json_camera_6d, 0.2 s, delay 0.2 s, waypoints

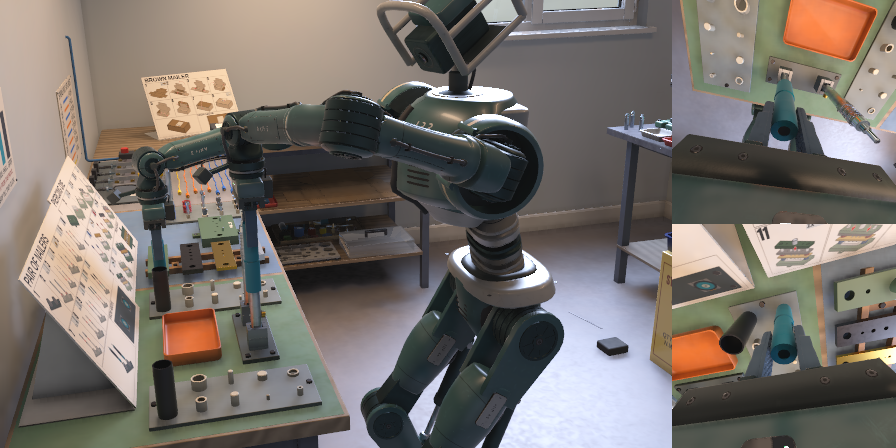R -402 63 1698, 2 94 33, -23 -32 92, 27. L -160 25 1413, 3 95 32, -23 -30 92, 27. Base. Camera 1498, -3 -95 -33
{"right": {"position": [-0.402, 0.063, 1.698], "rotation": [-0.973, 0.099, -0.209, -0.230, -0.321, 0.919], "gripper": 0.027}, "left": {"position": [-0.160, 0.025, 1.413], "rotation": [-0.972, 0.099, -0.211, -0.231, -0.304, 0.924], "gripper": 0.027}, "base": [0.000, 0.000, 0.000]}

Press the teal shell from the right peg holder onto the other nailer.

{"right": {"position": [-0.402, 0.063, 1.698], "rotation": [-0.972, 0.102, -0.210, -0.232, -0.318, 0.919], "gripper": 0.000}, "left": {"position": [-0.160, 0.034, 1.416], "rotation": [-0.974, 0.106, -0.200, -0.224, -0.306, 0.925], "gripper": 0.001}, "base": [0.000, 0.000, 0.000]}
